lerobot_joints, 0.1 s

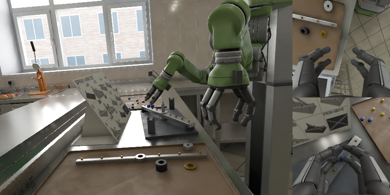R joints -44 3 58 57 105 121 -79, 556 73 98, 57 -20 -80, -34 -94 0, 6, tips 18 -10 147, 18 12 147, -18 12 147, -18 -12 147. L joints 57 13 82 23 106 164 58, 345 611 149, 0 0 -100, -98 -18 0, 55, tips 19 36 146, 18 -35 146, -18 -36 146, -18 35 146. Torso joints 668. Base. Camera 533 1102 327, 4 -98 -20, -100 -3 -7
{"right_j1.pos": -44.0, "right_j2.pos": 3.1, "right_j3.pos": 58.0, "right_j4.pos": 57.2, "right_j5.pos": 105.0, "right_j6.pos": 121.4, "right_j7.pos": -78.7, "right_grip.pos": 5, "right_thumb_x.pos": 18.4, "right_thumb_y.pos": -10.3, "right_thumb_z.pos": 146.9, "right_index_x.pos": 18.4, "right_index_y.pos": 11.6, "right_index_z.pos": 146.8, "right_middle_x.pos": -18.4, "right_middle_y.pos": 11.6, "right_middle_z.pos": 146.7, "right_ring_x.pos": -18.4, "right_ring_y.pos": -11.5, "right_ring_z.pos": 147.1, "left_j1.pos": 57.4, "left_j2.pos": 12.8, "left_j3.pos": 81.9, "left_j4.pos": 23.4, "left_j5.pos": 105.5, "left_j6.pos": 164.2, "left_j7.pos": 58.4, "left_grip.pos": 43, "left_thumb_x.pos": 18.5, "left_thumb_y.pos": 35.6, "left_thumb_z.pos": 146.1, "left_index_x.pos": 18.4, "left_index_y.pos": -35.2, "left_index_z.pos": 146.1, "left_middle_x.pos": -18.4, "left_middle_y.pos": -35.9, "left_middle_z.pos": 146.1, "left_ring_x.pos": -18.4, "left_ring_y.pos": 35.5, "left_ring_z.pos": 146.4, "t1.pos": 667.8, "forward.pos": 0.0, "left.pos": 0.0, "turn_left.pos": 0.0}

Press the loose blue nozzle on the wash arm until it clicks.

{"right_j1.pos": -44.0, "right_j2.pos": 3.0, "right_j3.pos": 57.4, "right_j4.pos": 57.3, "right_j5.pos": 105.5, "right_j6.pos": 120.7, "right_j7.pos": -78.0, "right_grip.pos": 0, "right_thumb_x.pos": 18.4, "right_thumb_y.pos": -4.3, "right_thumb_z.pos": 146.9, "right_index_x.pos": 18.4, "right_index_y.pos": 6.6, "right_index_z.pos": 146.8, "right_middle_x.pos": -18.4, "right_middle_y.pos": 6.6, "right_middle_z.pos": 146.7, "right_ring_x.pos": -18.4, "right_ring_y.pos": -5.5, "right_ring_z.pos": 147.1, "left_j1.pos": 57.4, "left_j2.pos": 12.8, "left_j3.pos": 81.9, "left_j4.pos": 23.4, "left_j5.pos": 105.6, "left_j6.pos": 164.2, "left_j7.pos": 58.4, "left_grip.pos": 43, "left_thumb_x.pos": 18.5, "left_thumb_y.pos": 35.0, "left_thumb_z.pos": 146.0, "left_index_x.pos": 18.4, "left_index_y.pos": -35.4, "left_index_z.pos": 146.1, "left_middle_x.pos": -18.4, "left_middle_y.pos": -36.2, "left_middle_z.pos": 146.1, "left_ring_x.pos": -18.4, "left_ring_y.pos": 35.7, "left_ring_z.pos": 146.4, "t1.pos": 667.8, "forward.pos": 0.0, "left.pos": 0.0, "turn_left.pos": 0.0}
